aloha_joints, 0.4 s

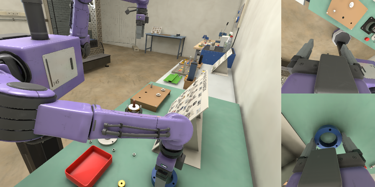R joints 98 32 63 67 81 85 -156, 618 -238 23, 0 0 -100, -31 -95 0, 85. L joints 170 -11 -44 94 48 -104 -11, 393 436 384, 0 0 -100, 0 -100 0, 94. Torso joints 741. Base. Camera 562 -557 488, -12 88 -46, 98 17 7
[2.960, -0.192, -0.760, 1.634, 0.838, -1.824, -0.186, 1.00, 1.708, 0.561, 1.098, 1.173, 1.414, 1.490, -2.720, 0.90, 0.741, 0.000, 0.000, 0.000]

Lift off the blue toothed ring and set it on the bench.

[2.959, -0.192, -0.760, 1.633, 0.838, -1.824, -0.186, 1.00, 1.704, 0.557, 1.099, 1.168, 1.414, 1.489, -2.720, 1.00, 0.740, 0.000, 0.000, 0.000]
